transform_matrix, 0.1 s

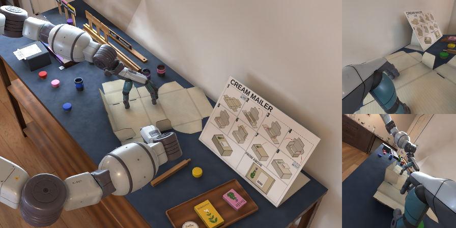R 782 -205 48, 1 23 -97, 1 97 23, 31, tips 24 22 136, 24 94 138, 8 54 93. L 834 82 25, -1 -37 -93, -99 16 -5, 99, tips 23 1 153, 30 -118 155, 6 -118 154. Base. Camera 502 -1241 1324, 24 66 -71, 94 -34 0
right matrix: -1.000 0.011 0.006 0.782 0.012 0.972 0.234 -0.205 -0.003 0.234 -0.972 0.048; gripper: 0.031; thumb: 0.024 0.022 0.136; index: 0.024 0.094 0.138; middle: 0.008 0.054 0.093
left matrix: -0.166 -0.986 -0.008 0.834 -0.917 0.157 -0.367 0.082 0.363 -0.054 -0.930 0.025; gripper: 0.099; thumb: 0.023 0.001 0.153; index: 0.030 -0.118 0.155; middle: 0.006 -0.118 0.154
base: 0.000 0.000 0.000

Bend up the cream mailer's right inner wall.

right matrix: -1.000 0.010 0.000 0.783 0.009 0.982 0.190 -0.195 0.002 0.190 -0.982 0.046; gripper: 0.028; thumb: 0.023 0.026 0.134; index: 0.024 0.095 0.138; middle: 0.008 0.054 0.092
left matrix: -0.167 -0.986 -0.006 0.831 -0.915 0.157 -0.371 0.081 0.367 -0.057 -0.928 0.009; thumb: 0.021 0.001 0.153; middle: 0.006 -0.117 0.155
